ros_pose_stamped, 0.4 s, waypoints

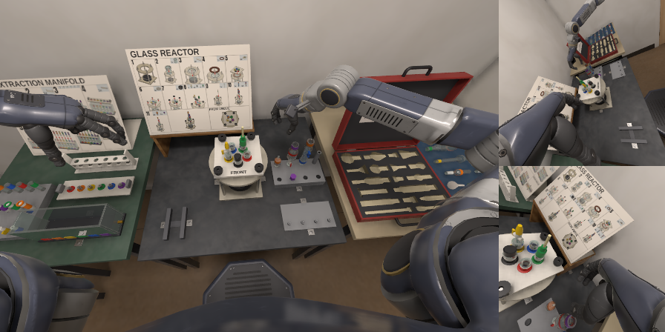R 546 -156 250, 1 1 -100, 86 50 1, 40, tips 15 19 124, 24 75 125, 6 75 125, -10 40 66, -22 39 59. L 369 295 404, 0 0 -100, -44 90 0, 96, tips 15 11 123, 24 -105 124, 6 -105 125, -10 -40 66, -22 -39 59. Base. Camera 102 -6 719, 53 -4 -84, -8 -100 0
right_pose: {position: {x: 0.5462, y: -0.1556, z: 0.2504}, orientation: {x: 0.498, y: 0.867, z: 0.005, w: 0.001}}
right_gripper: {position: 0.0405}
right_thumb: {thumb_x: 0.0146, thumb_y: 0.0190, thumb_z: 0.1239}
right_index: {index_x: 0.0239, index_y: 0.0745, index_z: 0.1251}
right_middle: {middle_x: 0.0062, middle_y: 0.0745, middle_z: 0.1251}
right_ring: {ring_x: -0.0097, ring_y: 0.0402, ring_z: 0.0660}
right_little: {little_x: -0.0216, little_y: 0.0389, little_z: 0.0594}
left_pose: {position: {x: 0.3686, y: 0.2950, z: 0.4044}, orientation: {x: -0.224, y: 0.975, z: -0.002, w: 0.000}}
left_gripper: {position: 0.0960}
left_thumb: {thumb_x: 0.0151, thumb_y: 0.0113, thumb_z: 0.1233}
left_index: {index_x: 0.0237, index_y: -0.1051, index_z: 0.1244}
left_middle: {middle_x: 0.0060, middle_y: -0.1051, middle_z: 0.1255}
left_ring: {ring_x: -0.0097, ring_y: -0.0398, ring_z: 0.0657}
left_little: {little_x: -0.0216, little_y: -0.0393, little_z: 0.0593}
base: {forward: 0.0000, left: 0.0000, turn_left: 0.000}

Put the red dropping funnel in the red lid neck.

right_pose: {position: {x: 0.5534, y: -0.2201, z: 0.1715}, orientation: {x: 0.498, y: 0.867, z: 0.003, w: 0.000}}
right_gripper: {position: 0.0403}
right_thumb: {thumb_x: 0.0147, thumb_y: 0.0190, thumb_z: 0.1239}
right_index: {index_x: 0.0239, index_y: 0.0746, index_z: 0.1250}
right_middle: {middle_x: 0.0062, middle_y: 0.0748, middle_z: 0.1251}
right_ring: {ring_x: -0.0098, ring_y: 0.0399, ring_z: 0.0660}
right_little: {little_x: -0.0214, little_y: 0.0389, little_z: 0.0595}
left_pose: {position: {x: 0.3688, y: 0.2954, z: 0.4043}, orientation: {x: -0.224, y: 0.975, z: -0.002, w: 0.000}}
left_thumb: {thumb_x: 0.0147, thumb_y: 0.0113, thumb_z: 0.1234}
left_index: {index_x: 0.0236, index_y: -0.1052, index_z: 0.1250}
left_middle: {middle_x: 0.0064, middle_y: -0.1051, middle_z: 0.1254}
left_ring: {ring_x: -0.0099, ring_y: -0.0400, ring_z: 0.0650}
left_little: {little_x: -0.0212, little_y: -0.0390, little_z: 0.0593}
base: {forward: 0.0000, left: 0.0001, turn_left: 0.000}
